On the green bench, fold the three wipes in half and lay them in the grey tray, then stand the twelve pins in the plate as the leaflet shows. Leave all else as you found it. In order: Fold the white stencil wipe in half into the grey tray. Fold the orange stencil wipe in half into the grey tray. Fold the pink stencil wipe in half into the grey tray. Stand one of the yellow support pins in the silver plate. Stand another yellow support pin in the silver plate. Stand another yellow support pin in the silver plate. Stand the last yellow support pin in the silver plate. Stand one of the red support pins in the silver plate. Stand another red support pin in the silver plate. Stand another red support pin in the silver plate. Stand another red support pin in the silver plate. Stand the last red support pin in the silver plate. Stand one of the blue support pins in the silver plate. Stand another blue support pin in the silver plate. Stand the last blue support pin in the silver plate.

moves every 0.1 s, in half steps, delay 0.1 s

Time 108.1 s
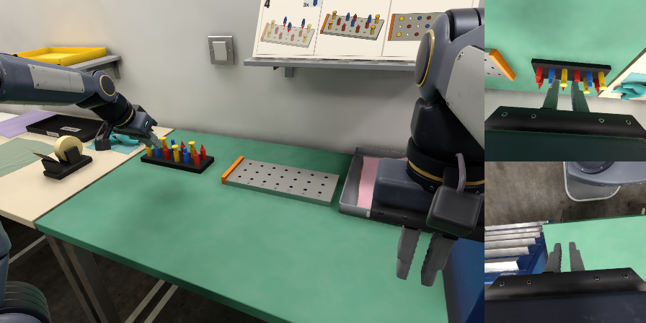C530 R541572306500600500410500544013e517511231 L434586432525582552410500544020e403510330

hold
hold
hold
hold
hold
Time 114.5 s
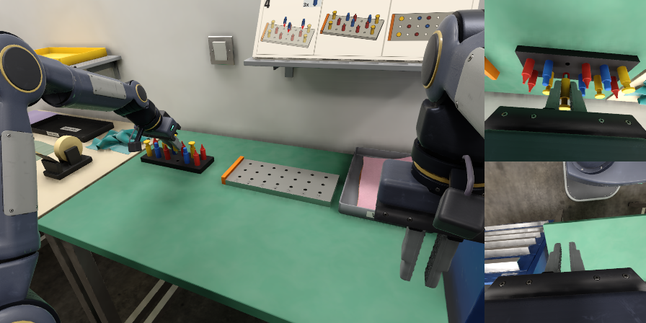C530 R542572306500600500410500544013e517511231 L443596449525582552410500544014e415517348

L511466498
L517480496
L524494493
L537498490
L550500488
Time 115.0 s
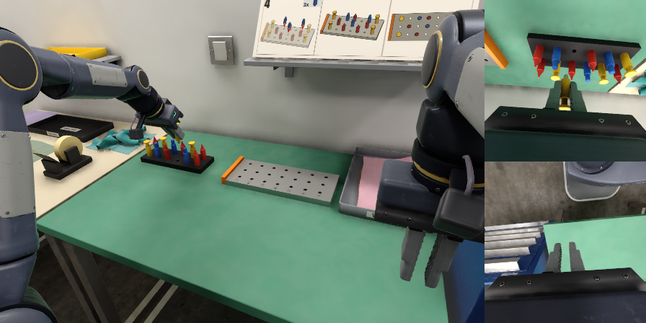C530 R542572306500600500410500544013e517511231 L447588449525582552410500544014e417516346

L560500486
L566498486
L573498483e549502492
L578498482
L581498483
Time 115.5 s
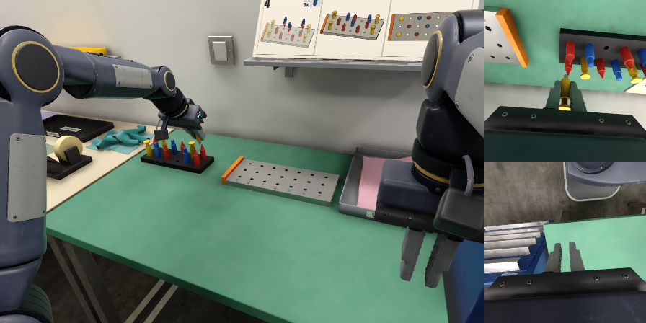C530 R542572306500600500410500544013e517511231 L464589445525582552410500544014e426516344

L577498484
L575498483
L571498483
L563500485
L552498489
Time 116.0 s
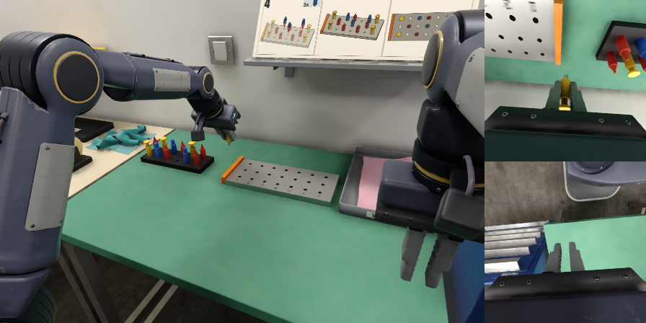C530 R542572306500600500410500544013e517511231 L486589440525582552410500544014e439518342

L539498490
L528500492
L517508496
L511516498
L507524497
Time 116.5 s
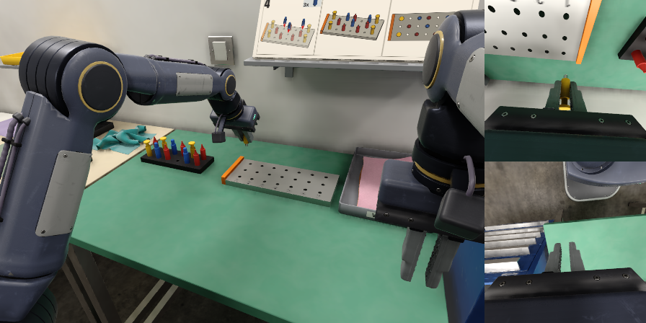C530 R542572306500600500410500544013e517511231 L496590438525582552410500544014e446520342

L503532497
L502536498
L500530498
L498524498
L498520498
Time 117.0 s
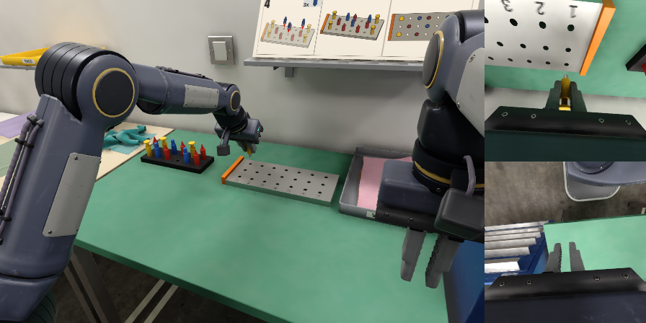C530 R542572306500600500410500544013e517511231 L498598438525582552410500544014e448522343

L500512498
L500508498
L498504500
hold
hold
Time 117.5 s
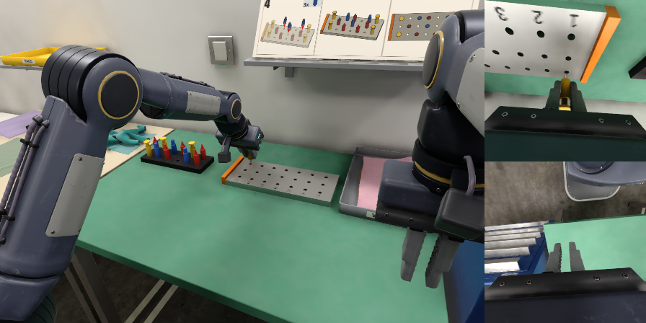C530 R542572306500600500410500544013e517511231 L498602438525582552410500544014e449523344

L498498498
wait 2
L498500500
L498504500
L498506500
L498504498
L498504498
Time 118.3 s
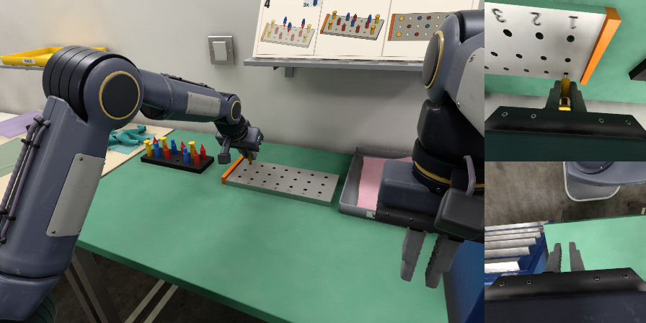C530 R542572306500600500410500544013e517511231 L498603438525582552410500544014e449523344

L498506500
L498506500
L498506500
hold
L498500500
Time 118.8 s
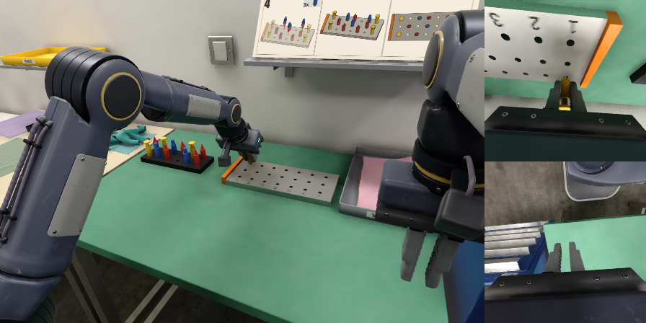C530 R542572306500600500410500544013e517511231 L498605438525582552410500544014e450524345

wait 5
L498498500
hold
hold
L498500500
L498502500
L498504500
L498504500
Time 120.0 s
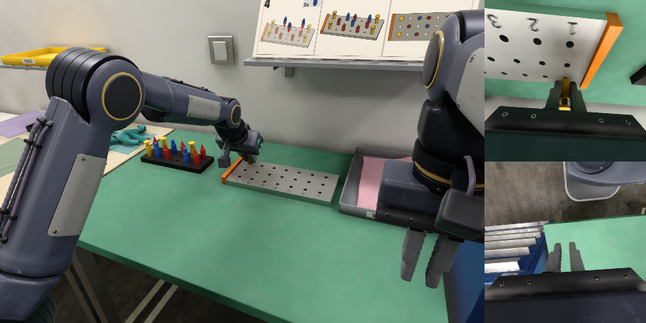C530 R542572306500600500410500544013e517511231 L498605438525582552410500544014e450524345

L498504500
L498504500
L498504500
hold
L498504500
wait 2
L498502500
hold
L498500500
L498496500
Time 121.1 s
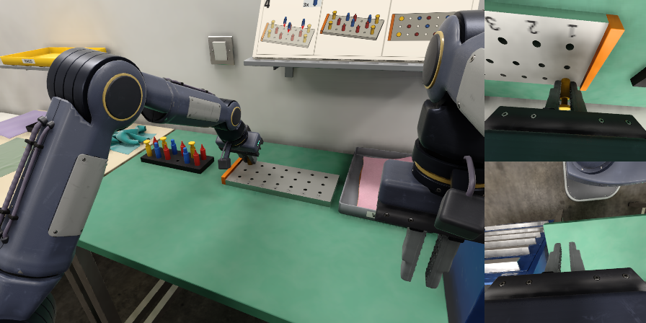C530 R542572306500600500410500544013e517511232 L498606438525582552410500544014e450524345

hold
L498494500
hold
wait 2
L498496500
L498492500
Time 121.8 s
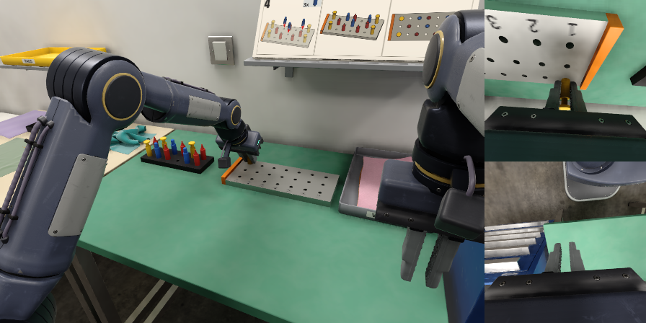C530 R542572306500600500410500544013e517511231 L498606438525582552410500544014e450524345

L498488500
L498488500
L498490500
L498492500
hold
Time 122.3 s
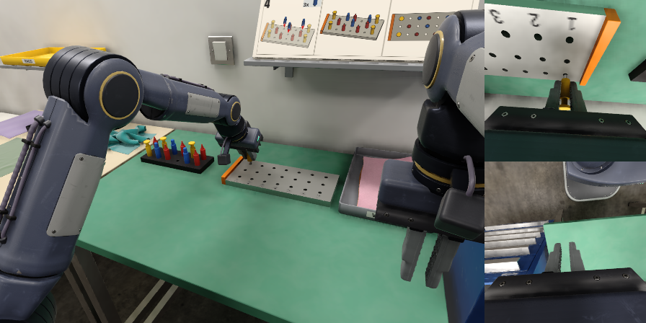C530 R542572306500600500410500544013e517511231 L498603438525582552410500544014e449523345

L500500500
L498504500
L498506498
L498508498
L498512498
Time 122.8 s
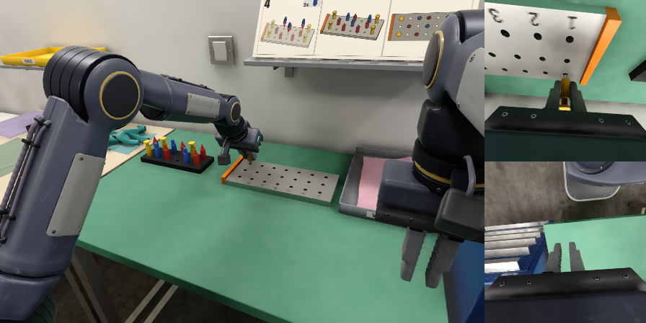C530 R542572306500600500410500544013e517511231 L498603438525581552410500544014e449523345

L498514498
L498518498
L498520498
L498522498
L498526498
